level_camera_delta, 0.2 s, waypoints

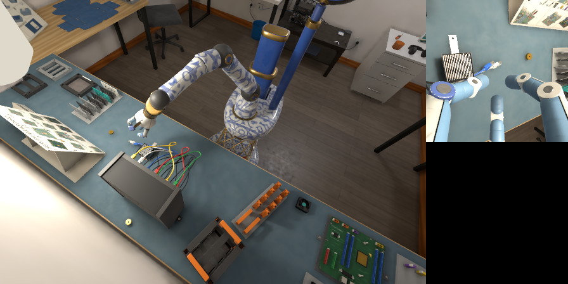R -303 780 532, -54 84 0, -40 -26 88, 26, tips 0 -21 147, 18 11 146, -18 10 147. Base. Camera 953, 6 85 52, 100 -7 0

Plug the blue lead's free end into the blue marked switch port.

R482556506500508497500t500500500i500499500m500500500 B500500500
